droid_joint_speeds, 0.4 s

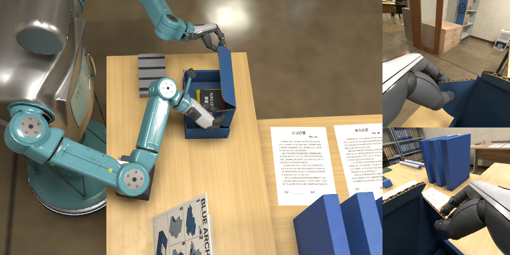R joints 71 15 -75 105 6 -102 143, 588 -28 171, 62 40 -67, 54 -84 0, 0, tips 18 36 123, 22 51 124, 3 46 123. L joints 52 44 -52 124 7 -93 132, 573 226 170, 66 -34 -67, -46 -89 0, 0, tips 14 -42 122, 22 -52 125, 5 -59 124. Torso joints 273. Base. Camera 476 -663 1453, 2 41 -91, 99 10 6

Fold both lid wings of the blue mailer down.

[-0.08, -0.32, -0.18, -0.17, -0.32, -0.37, 0.35, 1.00, -0.006, -0.002, 0.002, 0.002, 0.002, 0.000, 0.002, 0.005, 0.003, -0.05, -0.32, -0.25, 0.01, -0.54, -0.46, 0.32, 1.00, -0.002, 0.004, 0.004, 0.000, 0.000, 0.000, 0.000, 0.000, 0.000, 0.000, 0.000, 0.000, 0.000]
